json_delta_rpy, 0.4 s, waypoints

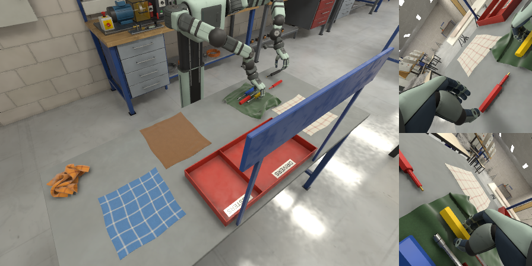R 499 99 22, 0 0 -100, 98 21 0, 15, tips 13 25 104, 18 53 105, 3 53 104, -10 53 102. L 444 332 112, 0 0 -100, -100 -4 0, 30, tips 13 -18 105, 17 -60 105, 4 -61 105, -11 -61 102. Base. Camera 1146 -794 770, -57 39 -72, 58 82 -1

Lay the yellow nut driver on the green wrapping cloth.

{"right": {"position": {"x": 0.0, "y": -1.4, "z": -7.7}, "grip": 0.02, "thumb": {"thumb_x": -1.2, "thumb_y": 17.4, "thumb_z": -6.0}, "index": {"index_x": -0.8, "index_y": -9.8, "index_z": -3.6}, "middle": {"middle_x": 0.7, "middle_y": -5.4, "middle_z": -1.5}, "ring": {"ring_x": 0.5, "ring_y": -4.4, "ring_z": -1.5}}, "left": {"position": {"x": 0.1, "y": 0.1, "z": -0.1}, "rotation": {"roll": -0.1, "pitch": 0.3, "yaw": 0.0}, "thumb": {"thumb_x": -0.1, "thumb_y": -0.2, "thumb_z": 0.0}, "index": {"index_x": 0.0, "index_y": -0.5, "index_z": -0.3}, "middle": {"middle_x": 0.0, "middle_y": -0.1, "middle_z": 0.0}, "ring": {"ring_x": 0.0, "ring_y": 0.7, "ring_z": 0.0}}, "base": {"forward": 0.1, "left": -0.1, "turn_left": 0.0}}
